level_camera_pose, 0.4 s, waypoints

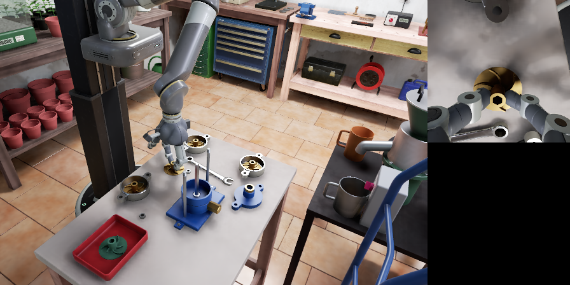R -107 681 838, 0 100 0, -58 0 81, 15, tips 0 -22 176, 30 119 162, 0 16 178, -30 120 161. Camera 713, 3 58 82, 100 -5 0
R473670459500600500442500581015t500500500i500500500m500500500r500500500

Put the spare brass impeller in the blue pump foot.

R473668459500600500441500581000t500512495i500490507m500483493r500490508
